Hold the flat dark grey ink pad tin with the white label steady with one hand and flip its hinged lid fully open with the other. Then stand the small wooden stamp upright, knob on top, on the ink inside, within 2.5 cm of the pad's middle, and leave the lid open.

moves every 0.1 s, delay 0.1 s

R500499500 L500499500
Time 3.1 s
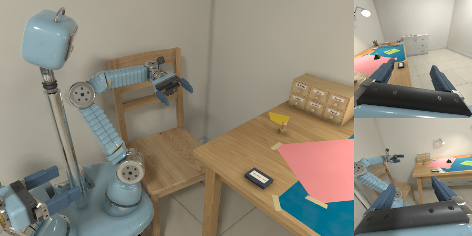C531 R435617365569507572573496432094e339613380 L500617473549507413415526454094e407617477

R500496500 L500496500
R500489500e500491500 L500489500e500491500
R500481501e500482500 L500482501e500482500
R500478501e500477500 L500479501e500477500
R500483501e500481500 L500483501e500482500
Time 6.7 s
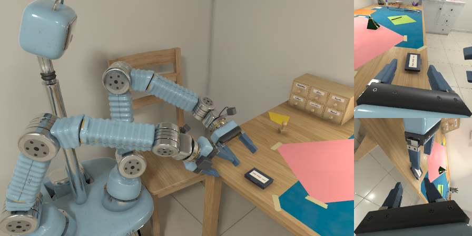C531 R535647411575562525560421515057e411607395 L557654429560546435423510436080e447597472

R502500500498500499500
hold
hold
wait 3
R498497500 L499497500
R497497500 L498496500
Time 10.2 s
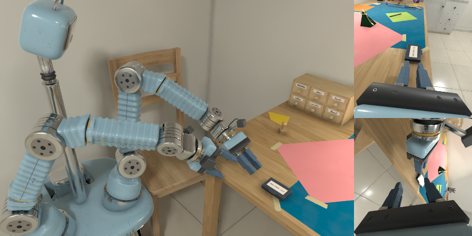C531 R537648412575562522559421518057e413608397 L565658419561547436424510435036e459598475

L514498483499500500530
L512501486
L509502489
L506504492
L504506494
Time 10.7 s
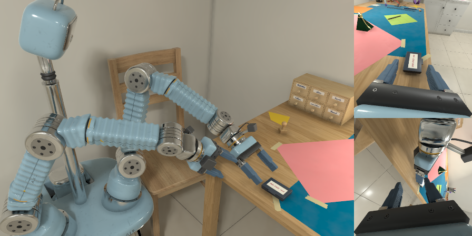C531 R537648412575562522559421518057e413608397 L571659412561547436424509435073e466599476

L503507496
L502507496
hold
L499501499
hold
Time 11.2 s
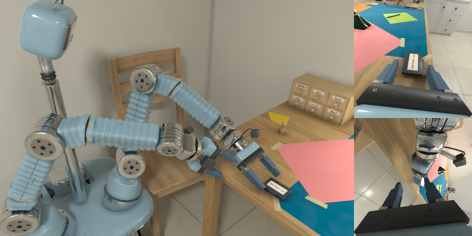C531 R537648412575562522559421518057e413608397 L573663410561547435424509435073e471601477

L499498500501500500460
L499498500501500500460
L499498500500500500460
L499498500500500500460
L499498500500500500490
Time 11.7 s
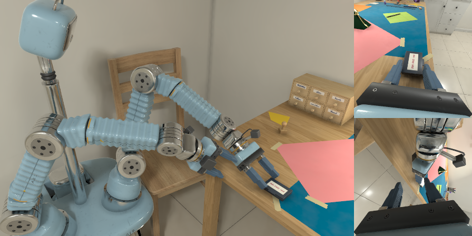C531 R537648412575562522559421518057e413608397 L573663410561547436424510435053e471601477

L499498500500500500490
L499498501500500500490
hold
hold
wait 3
L491492508499508499500
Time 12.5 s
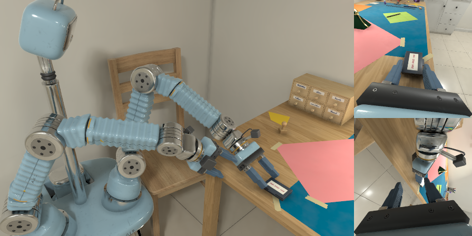C531 R537648412575562522559421518057e413608397 L573663410561547436424510436053e471601477

L482487518499515499500
L474488528500521500500
R500499501 L471494530501522500500
R508505506 L470498532500522500500
R516512513500501500500 L471500531500521500500
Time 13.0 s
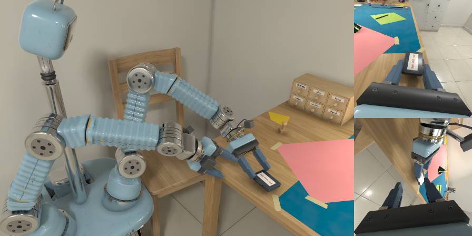C531 R537648412575562522559421518057e413608397 L565659419545547424412510454053e466600477

R522518517 L476505526500515500500
R523517517500502500500 L483509519500509501500
R522516516 L490510511
R519514515500501499500 L495508505
R511509510 L498506502
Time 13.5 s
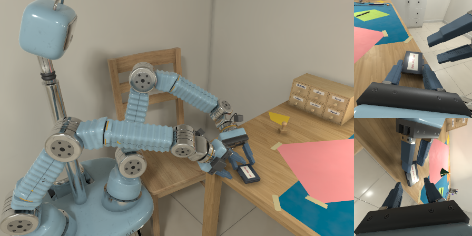C531 R547656419575562521560422517057e423614403 L555662429527546416404509474053e467600478

R504503504 L498508501
hold
hold
hold
hold
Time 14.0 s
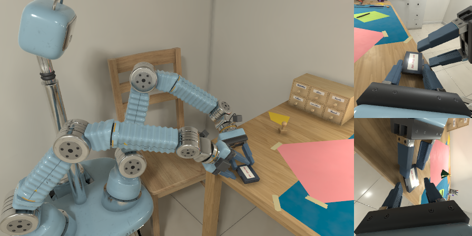C531 R550658422576562521559421516057e426616404 L555663429528545415404510474053e467600478

R500498500
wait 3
R506500501500501500500
R513502502
R514503503
R509500501
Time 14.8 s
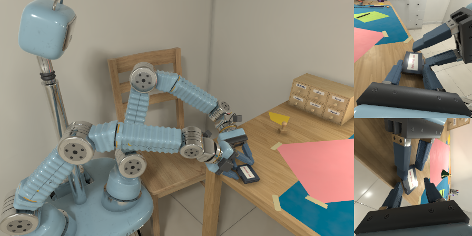C531 R553659422576562520560421516057e428619405 L555663429528545415404510474053e467600479

R504495501
R502492500
R502489501
R502485501 L498508501503500501500
R502482501
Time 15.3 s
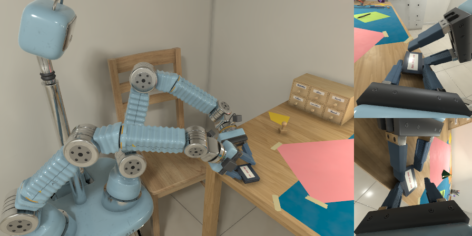C531 R555659422575563520561422516059e431622406 L555662429528544415404510473053e467600479

R503479500
R506482498
R510481496
R513480495
R514482496
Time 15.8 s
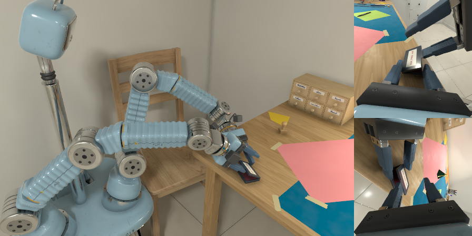C531 R559650422576562520560422516057e435626406 L555663430528545415404509473054e467600479

R509488497
hold
L497506499
hold
hold
R497499497 L497501500503501500512
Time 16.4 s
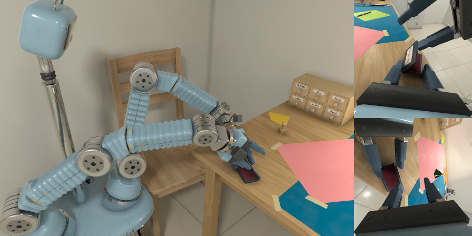C531 R561647421576562520560421516057e439630406 L555663430528545415404509473054e467600478

R495499495 L496495502
R493500494501500497500 L495489511502501499500e494497494
R493501495501500495500 L492485520501501499474
R496503496502501494500 L489488519
R500504498502501494500 L485491509500500500460
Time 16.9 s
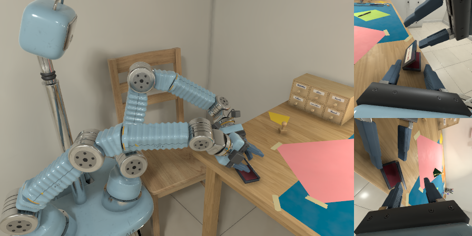C531 R559648419579558521556419515057e434625404 L553660435527547416404509474052e465599477

R502503499502501493500 L482496496500500500460
R502502499501500493500 L481501487500500500469
R501501499501500493500 L489504480
R500499498501501493500 L497504478
R500497500502501493500 L502509483
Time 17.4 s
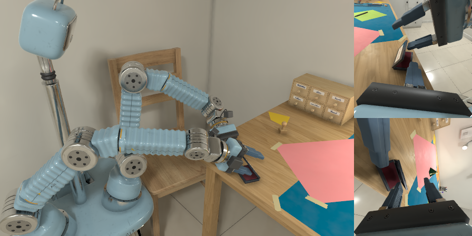C531 R561650418585549521547413512057e431621402 L547660430527547416404509474000e458598474

R500496501502501494500 L501513491
R504493501501500496500 L500510498
R510491503 L499505500
R520494505
R526496507
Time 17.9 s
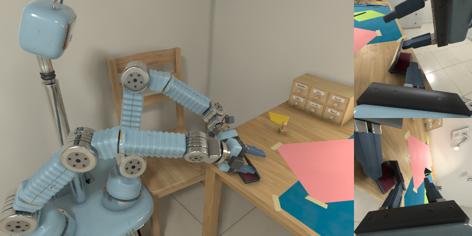C531 R563648419588543522541409510057e431621400 L548663427528545415404510474000e461598475

R526503507
R522507506
R517511504
R512510503
R507508502 L499505500502500501500
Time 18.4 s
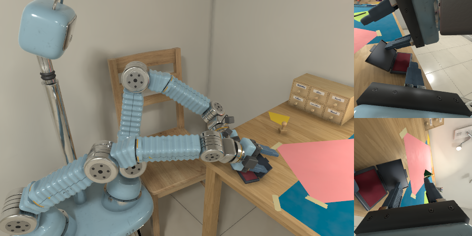C531 R574651422588543522542410510057e443635404 L548663427528545415404510474000e461598476

R504504501
R502502501
R501500500
hold
R500500500
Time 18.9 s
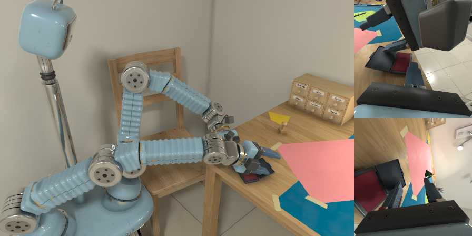C531 R576653422588543522541410510057e445639405 L548663427528545415404510474000e461598475

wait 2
R490492500504501504500 L500490501501495502500
R480484500508502509500 L503476504501489503540
R473478501511503512500 L511467513501484503540
R475478501513505512537 L519471524501482502540
R484488501524513513500 L531482536501480502536e499499492
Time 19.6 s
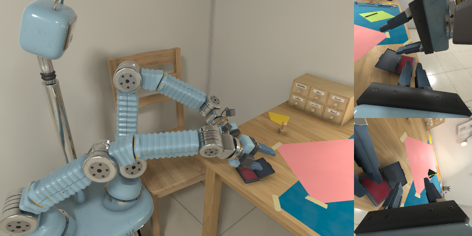C531 R568647422582551524553416497064e442634405 L552654431541548422410507457030e453597472

R493493500537522513500 L536489543500480503500e509500496
R498498500545529514500 L539493547500480503500e515501500
R499499500547531513500 L539494547500480503500e517502503
R498498501547531513500 L539495547501480502500
R496499500545530513500 L538494547500480502500
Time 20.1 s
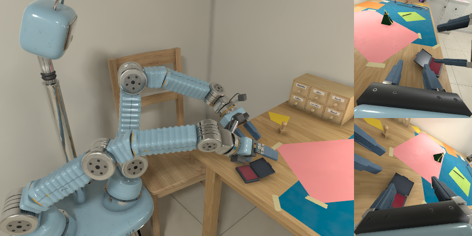C531 R567646422581553525554450432094e442634406 L568651451559550437426503433052e457598472

R488507501535523510500 L536495546500481502500
R477516503523515507500 L535495544500481502500
R469520504514509504500 L534494543501482502500
R468521504511507503500 L536494546501481502500
R477516503508505503500 L537495547500480502500
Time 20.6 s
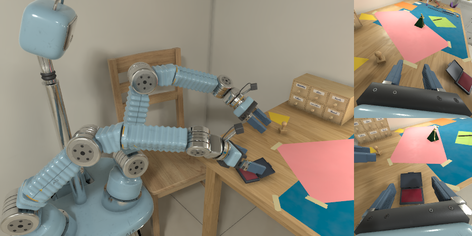C531 R559652423581553525533494406094e432623408 L585649473573553458449501414052e466599475

R488508501 L535495545500481502500
R496502500 L529495537500484501500
L519496526501489501500
L510497515501494500500
L505497507500497500500
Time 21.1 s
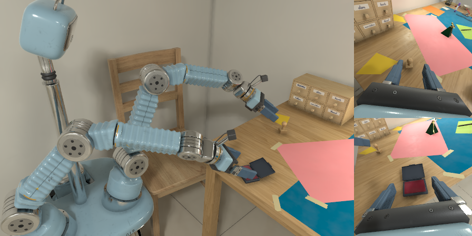C531 R555656424581553525530500405094e427618407 L599648490580556477472500404052e476603481

L502498503
L500498501500499500500
hold
hold
R503508502500502500500
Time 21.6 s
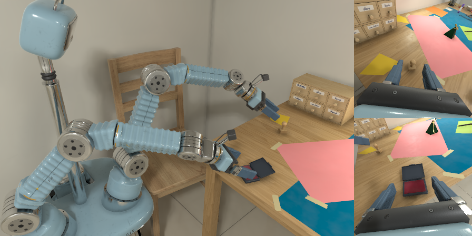C531 R555656423581553525530500405094e427618407 L600648492580556479474500403052e477603482

R508517504500504500500
R510521505
R507516504500502499500
R503508501
hold
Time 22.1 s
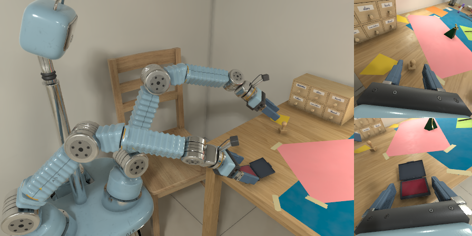C531 R558663425582553522526500403094e430621410 L600648492580556479474500403052e477603482

hold
R499498500500500500460
R499498500500500500460
R499499501500500500460
R499499501500500500460
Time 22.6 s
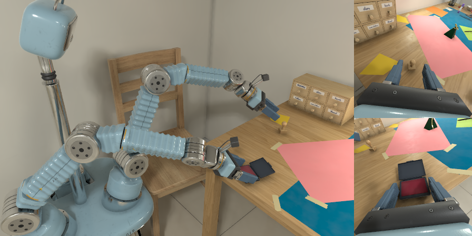C531 R558664425582553522526500403077e431621410 L600648492580556479474500403052e477603482

R499499500500500500490
R499499500500500500490
R499499500500500500490
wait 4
R508492490500497500500
R519486480500495500500
R527487470500494500500
R527494471500494499500
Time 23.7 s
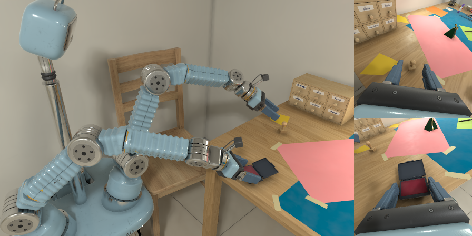C531 R562662422581554524529500404077e434625407 L600648492580556479474500403052e477603482

R521503476500495499500
R514509484501496499517
R506508493
hold
R499498500
